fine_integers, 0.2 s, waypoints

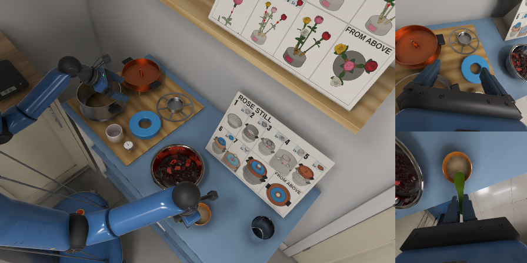R 522 -286 114, 3 3 -100, 14 -99 -2, 13. L 488 273 188, 69 -7 -72, -10 -100 0, 94. Base. Camera 389 -522 1050, 28 47 -83, 90 -42 6
52230,-28630,11439,-31108,-2130,-455,1287,48783,27309,18796,28766,-1402,11610,9400,0,0,0

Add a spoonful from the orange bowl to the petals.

52909,-28468,10206,-31151,-2119,19,0,48797,27302,18786,28766,-1404,11607,9400,5,14,2
